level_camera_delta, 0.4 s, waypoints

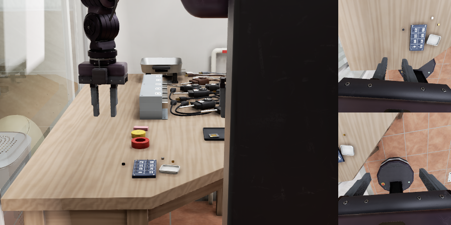R 188 308 1044, 0 100 0, 100 0 -5, 110. L -160 315 1083, 0 100 -1, 99 0 -11, 32. Camera 1283, 0 28 96, 100 1 0

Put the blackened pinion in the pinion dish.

R500500500 L518539531501503500500
